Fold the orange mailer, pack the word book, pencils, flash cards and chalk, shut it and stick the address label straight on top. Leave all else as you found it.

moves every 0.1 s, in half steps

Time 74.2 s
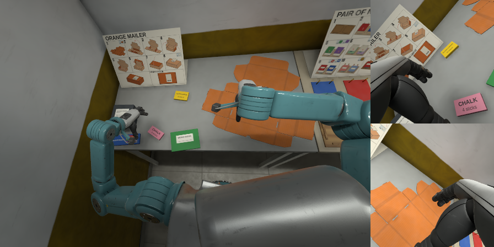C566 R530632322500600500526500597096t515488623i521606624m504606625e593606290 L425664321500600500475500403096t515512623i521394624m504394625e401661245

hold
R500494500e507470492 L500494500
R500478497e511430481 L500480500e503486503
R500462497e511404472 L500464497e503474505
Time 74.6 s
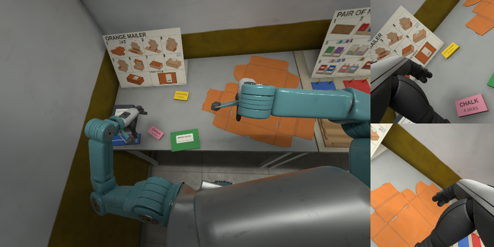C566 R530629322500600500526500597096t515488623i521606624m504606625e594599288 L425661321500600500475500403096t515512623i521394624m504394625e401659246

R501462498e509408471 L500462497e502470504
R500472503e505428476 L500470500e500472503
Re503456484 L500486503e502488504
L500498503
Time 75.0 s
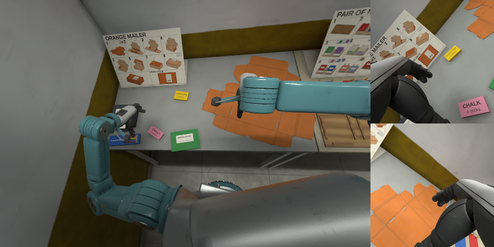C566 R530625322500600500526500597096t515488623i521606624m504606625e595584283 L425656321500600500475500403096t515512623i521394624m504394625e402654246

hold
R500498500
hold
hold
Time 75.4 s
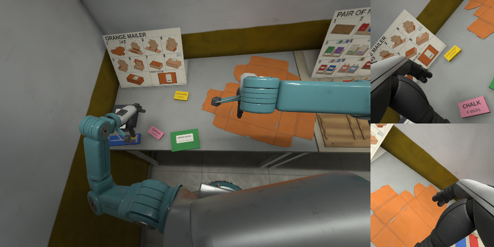C566 R530625322500600500526500597096t515488623i521606624m504606625e595584283 L425656321500600500475500403096t515512623i521394624m504394625e402655247

B500497502
B501487508
B503473518
B505460527
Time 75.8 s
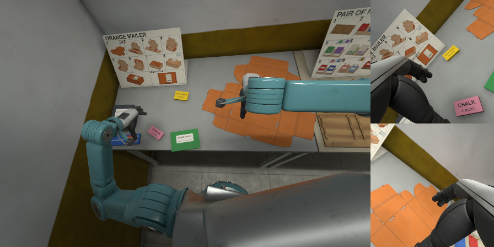C566 R533625321500600500522500598096t515488623i521606624m504606625e599584284 L429656316501600500478500402096t515512623i521394624m504394625e407655242

B506450533
B506445536
B506444536
B506448534
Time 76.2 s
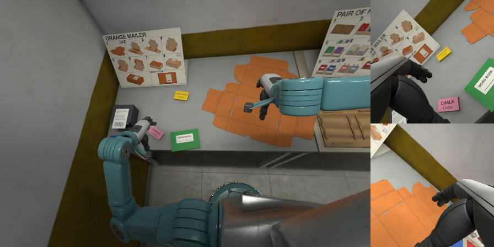C566 R546624319500600500511500599096t515488623i521606624m504606625e614584289 L443656303500600500489500401096t515512623i521394624m504394625e428655227

B506457529
B504469522
B502483512
hold
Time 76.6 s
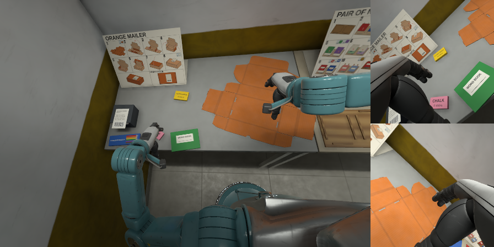C566 R552625319500600500505500600096t515488623i521606624m504606625e624584294 L450656297500600500495500400096t515512623i521394624m504394625e442655219

hold
hold
hold
hold
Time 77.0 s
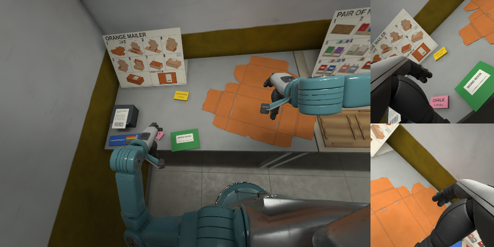C566 R552625319500600500506500600096t515488623i521606624m504606625e623584294 L450656297500600500495500400096t515512623i521394624m504394625e441655220

hold
hold
Lt504498501i500498499
Lt530479502i501490496m500493499
Lt555449491i503474485m500482496
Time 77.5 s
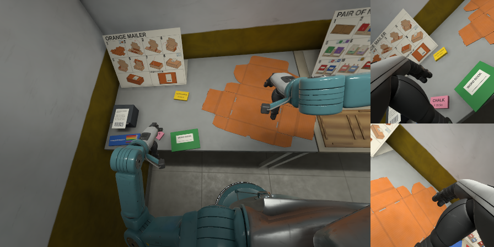C566 R552625319500600500506500600096t515488623i521606624m504606625e623584294 L450656297500600500495500400096t524508625i521393624m504392625e442655220

Lt554422471i505467477m500469489
Lt520412454i504472477m500463480
Lt490432460i503483483m500476485
Lt480462476i501492491m500488490
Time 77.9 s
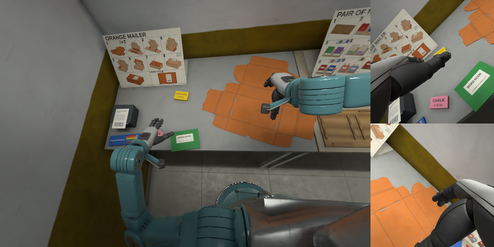C566 R552625319500600500506500600096t515488623i521606624m504606625e623584294 L450656297500600500495500400041t573413584i526361602m504353608e442655220

Lt485484489i501496495m500494494
Lt491493497
Rt504502501i500502499
Rt531521502i501510496m500507499
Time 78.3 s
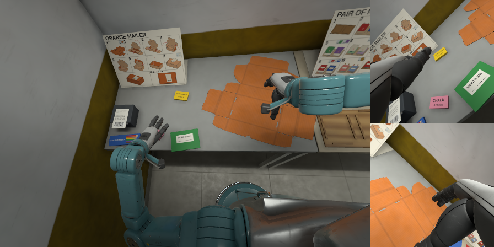C566 R552625319500600500506500600096t516488623i521606624m504606625e623584294 L450656297500600500495500400028t557397574i526359601m504347602e442655220

Rt555551491i503526485m500518496
Rt554578471i505533477m500531489 Lt499500500
Rt520588454i504528477m500537480
Rt489568460i503518483m500524485
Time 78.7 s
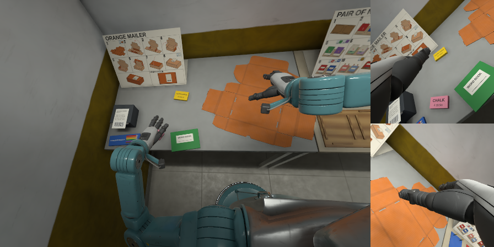C566 R552625319500600500506500600058t579563599i525635606m504639615e623584294 L450656297500600500495500400028t555396574i526359601m504347602e442655220

Ri501508491m500511491
Rt485516490i501503496m500506494
Rt493506496
Rt495504499
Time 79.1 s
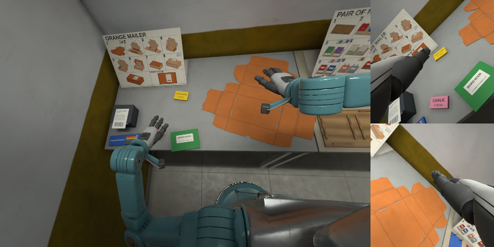C566 R552625319500600500506500600031t559602575i527643597m504653603e623584294 L450656297500600500495500400028t555396574i526359601m504347602e442655220

R495504496496500505500
R487510491491502511500
R478516483483506520500t495502500e499512504
R467522477474508527500t494502500e503516505
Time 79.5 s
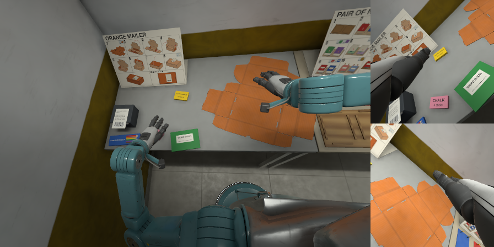C566 R550626318495600495507505600030t557603574i527643597m504653602e624585295 L450656297500600500495500400028t555396574i526359601m504347602e442655220

R458524469464512535500t500501500e506526508
R449522461458516543500t501500500e508532509
R440514453447522549500t503499500e509540511
R434502448436528556500e509544511
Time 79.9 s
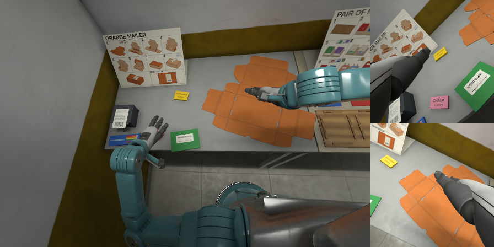C566 R537630308462586467511540591029t555604574i527643597m504653602e625592297 L450656297500600500495500400028t555396574i526359601m504347602e442655220

R430490447423536558500t502499500e512552510
R430470453412542559500e513556509
R432448465398550560500t499500500e512566508
R439430485385556559500t499500500e515570505
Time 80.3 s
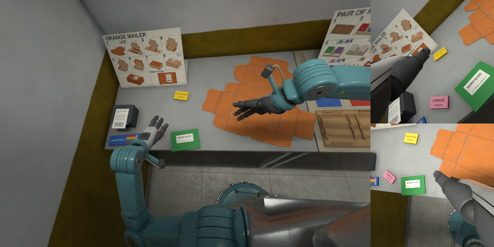C566 R522624298425541447507583555030t556604574i527643597m504653602e627603298 L450656297500600500495500400028t555396574i526359601m504347602e442655220

R451416513372558556500e514574502
R468410549358558554500e515576497
R489416583348558551500e517580493
R508434613342554548500e516582487
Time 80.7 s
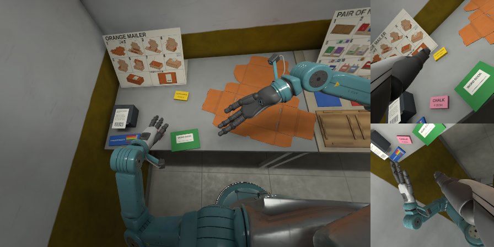C566 R512601308408461494468583455029t555604574i527643597m504653602e630619298 L450656297500600500495500400028t555396574i526359601m504347602e442655220

R527464631342548548500e513580485
R539500642346542547500e513574482
R547538638354540543500e510568479
R549574627361540538500
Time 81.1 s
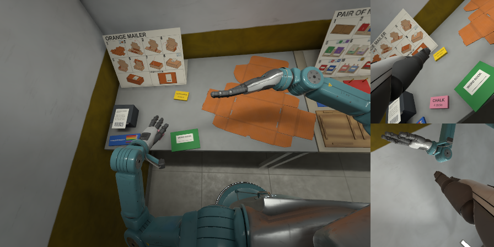C566 R520600339432471567433489427030t555604574i527643597m504653602e632633295 L450656297500600500495500400028t555396574i526359601m504347602e442655220

R552610608365540534500
R553644588366540530500e508558475
R556668564370540525500
R558676537377542520500
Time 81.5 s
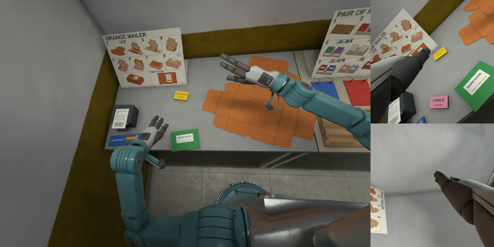C566 R532631359455537581430429493030t555604574i527643597m504653602e634645290 L450656297500600500495500400028t555396574i526359601m504347602e442655220

R566664515388544514500
R577642503403548508500e515528479
R589614498421552503500e520520483
R598590497436554500500e520516483
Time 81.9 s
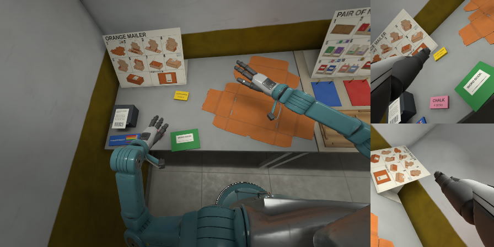C566 R546660360470580553444441558030t555604574i527643597m504653602e637652285 L450656297500600500495500400028t555396574i526359601m504347602e442655220

R603572494445556500500e519514484
R603558488452556498500e517512486
R598550482457554497500e516510487
R592544476463552497500e516508487
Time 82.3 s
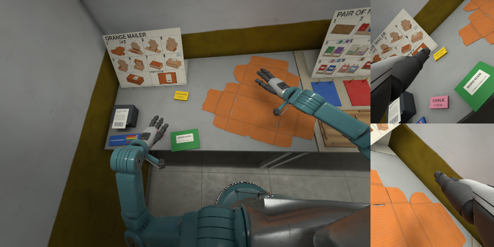C566 R571677356487596523480475595030t555604574i527643597m504653602e641655281 L450656297500600500495500400028t555396574i526359601m504347602e442655220

R586538471467548495500
R579532470470546495500
R570524471474542493500
R562518471478536494500
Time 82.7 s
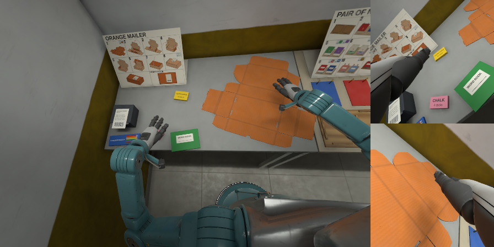C566 R588685349494600504513497599030t555604574i527643597m504653602e644657279 L450656297500600500495500400028t555396574i526359600m504347602e442655219

R550514472483530496500
R542512476485526495500
R533508481488520495500
R526506485493516496500
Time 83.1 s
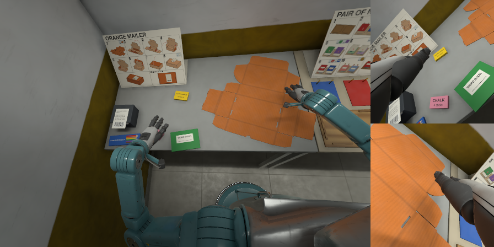C566 R597687343496600494533507594030t555604574i527643597m504653602e645659277 L450656297500600500495500400028t555396574i526359600m504347602e442655219

R516504490494510498500
hold
hold
hold
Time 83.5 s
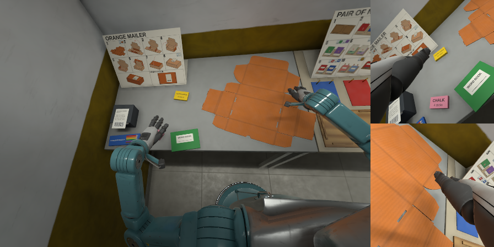C566 R600688341496600492537509592030t555604574i527643597m504653602e645659277 L450656297500600500495500400028t555396574i526359600m504347602e442655219

hold
R505536515e504502498 L532514527500504500500
R512570529501500498500 L562530556497508500500
R512580529 L577536570497508500500
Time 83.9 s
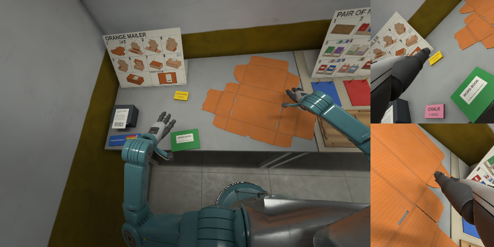C566 R601697345497600492537509592030t555604574i527643597m504653602e646659276 L458660304500600498491498400028t555396574i526359600m504347602e440653223

R507568519 L576534571499508502500
R503554508 L577534570500510500500
R503542503 L577536570500510500500e488470572
R502524501 L577536570500508500500e503488582
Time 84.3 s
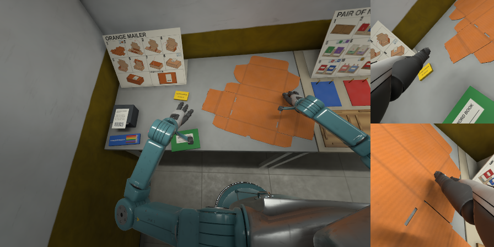C566 R602707347497600492537508593030t555604574i527643597m504654601e644662274 L474668319499600497485496401028t555396574i526359600m504347602e436646237

R500508500 L575536570500508500500e525514588
Rm501499501 L576536571498508499500e545538589
L580536572498510499500
L580536572500510500500
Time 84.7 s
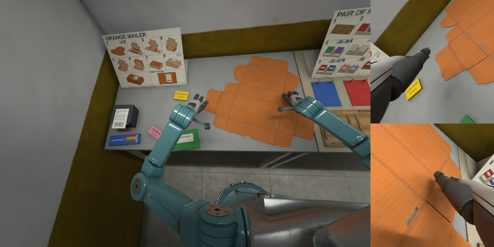C566 R602708347498600493537507593030t555604574i527643597m504654601e644663274 L488674331499600495480495402028t555396574i526359600m504347602e444651256

Rm501498502 L580534572500510500500
L579536571500510500500
L579536571500510500500
Rm501498503 L579536571500510500500
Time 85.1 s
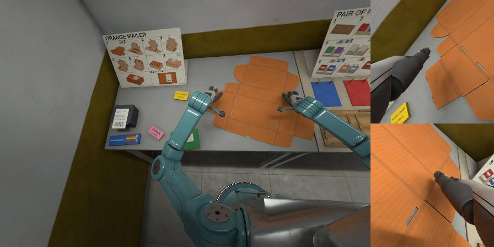C566 R602708347498600493537507593030t555604574i527643597m504654601e644663274 L506683348498600493472493404028t555396574i526359600m504347602e459657271

L580534572500510500500
L580534572500510500500
L579536571500508500500
L578540572500508500500
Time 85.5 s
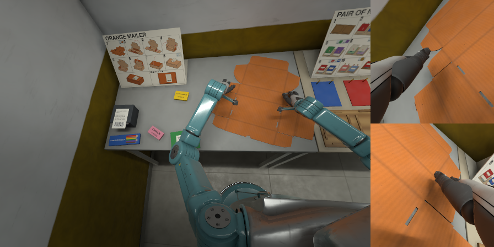C566 R602707347498600493537507593030t555604574i527643597m504654601e644663274 L522691363497600492466491406028t555396574i526359600m504347602e476657283

Rm501498502 L572544570500508500500
L553556561500506500500
L533566547
Rm500497503 L515564526
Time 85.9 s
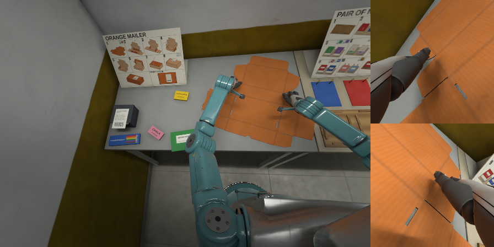C566 R602707347498600493537507593030t555604574i527643597m505654601e644663274 L532703374497600491463490407028t555396574i526359600m504347602e492653291

L505552510
L502530501
L501512498
Lm501501501
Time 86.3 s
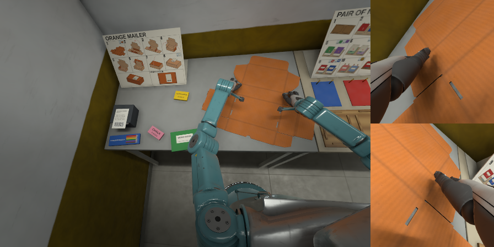C566 R602707347498600493537507593030t555604574i527643597m504654601e644663274 L532708375497600492463492407029t555396574i526359600m503346601e494654291

L500504500
Li500498497
Rm501497504
R498502493 L500502494m501502502
R495502485 L495502485
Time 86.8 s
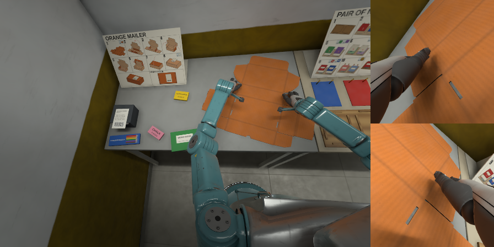C566 R602707346498600493537507593030t555604574i527643597m505654601e644663273 L532708374497600493463492407029t555396574i526359600m504346601e494655291

R493502475497498500500 L491502471m501502503
R494502471497494500500 L490502457499496502500i501497496m501502503
R498502466499490502500 L489502443497490500500
R496502462499488502500 L487502433497488500500i501497496m500503503
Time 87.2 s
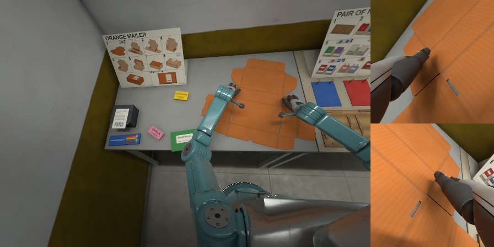C566 R601707340498600493532507594030t555604574i527643597m505654601e647665270 L530707365498600493468493406029t555396574i526358599m505346601e487660285

R497502458497486500500m499496504 L486504424497486500500i501498496
R495502454497486500500e527502481 L485504416497484500500i501498495m500503503
R497502452497484500500 L485504410497484500500
R495502451497484500500m500496504 L485502410496484502500i500499497
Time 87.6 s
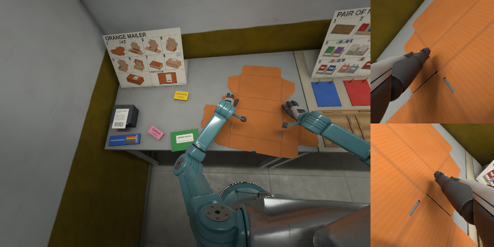C566 R600707331499600493522507597030t555604574i527643597m504654602e652665266 L527708347499600493478493403029t555396574i527357595m505346601e478668273

R494502452497484500500 L485502410496484502500i500499500
R492502454497484500500 L485502413497484500500i500500502m499502503
R494502455496484502500 L487504417497484500500e468512448
R491502458496486502500 L490504423497486500500e474508454
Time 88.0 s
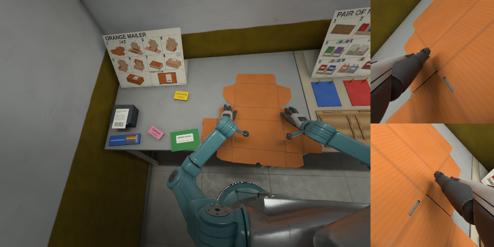C566 R599707322500600492511508599029t555604574i527643597m504653602e657666261 L524708330499600493489493401030t555396574i527356597m505346601e471672260

R495504464497488500500m501496504 L491502434497488500500
R494504471499490502500m501496505 L493502447496490502500m500503504
R497488482499492502500 L496490465
R504462495497494500500 L499466486497500500500m500504504
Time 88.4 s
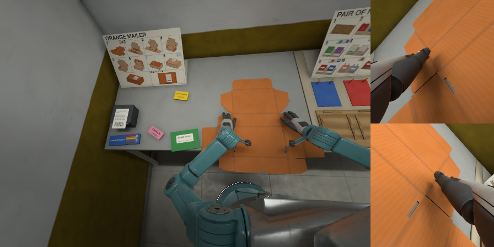C566 R598706316500600493504507600028t555604574i527643597m504651605e660666258 L523706320499600492494492400029t555396574i527356597m504348604e468674253

R518456510502488501500 L505460488503508497500m500502502
R537478519506476505500m500502497 L515480471511518494500m500499498
R551498520509466508500m500503496 L522502453517528493500m500497497
R554506520512462508500m500503496 L526512448517532493500
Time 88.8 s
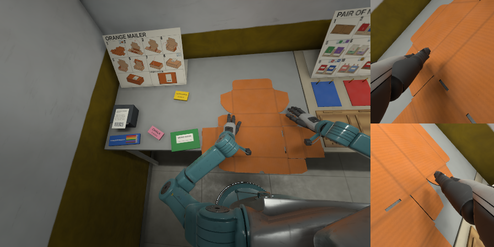C566 R606702320497600497485502599029t555604574i527643597m505652603e669660256 L526702314503600501479501402030t555396574i527356597m504347602e463672249

R553510522512462508500m500502498 L526514451517530493500m500499499
R551510523509464508500 L528516455518530492500m500499498
R548510523509464508500e547452482 L528516455518530492500
R547508525512464508500 L527516457518530492500m500498498
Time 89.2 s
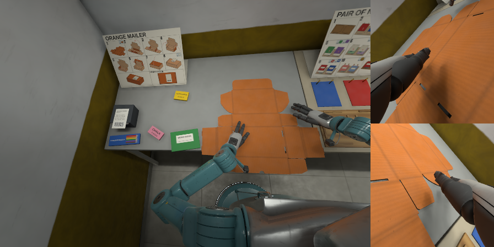C566 R616704325492600503459494591029t555604574i527643597m505653602e680651251 L532706304510599512459515410029t555396574i527356597m504348604e457670239

R546508526512464508500 L530516460518532492500
R543508527511464509500 L530514462518532492500
R543506527511464509500 L531514464518530492500m500498498
R542506528512464508500 L533514465518530492500
